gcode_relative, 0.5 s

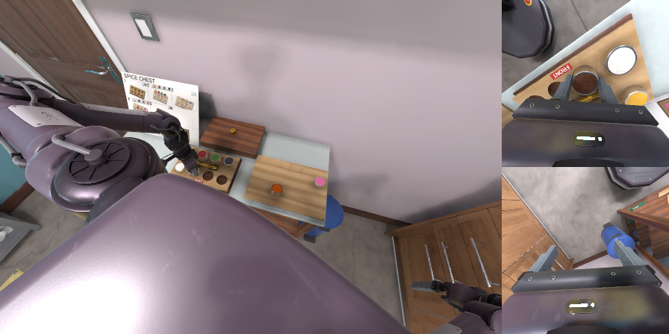R 395 -429 104, 0 0 -100, 0 100 0, 110. L 236 506 52, 0 0 -100, 23 97 0, 49. Base. Head 40 58. Camera 106 46 726, 40 33 -85, 64 -77 0

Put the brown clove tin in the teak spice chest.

T2 G91 G1 X0.7 Y0.3 Z-7.0 A-0.1 B0.2 C0.0 S61.7
